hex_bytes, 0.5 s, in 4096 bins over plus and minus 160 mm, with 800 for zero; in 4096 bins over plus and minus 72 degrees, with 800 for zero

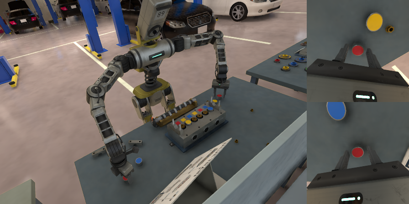R -231 729 440, 0 100 0, 75 -1 -67, 54. L 392 729 1026, 0 100 0, -89 0 45, 54. Base. Camera 758, -8 57 82, 99 14 0

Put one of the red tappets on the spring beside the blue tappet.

8008008008057FB802FF4800800800800800800C62800800800
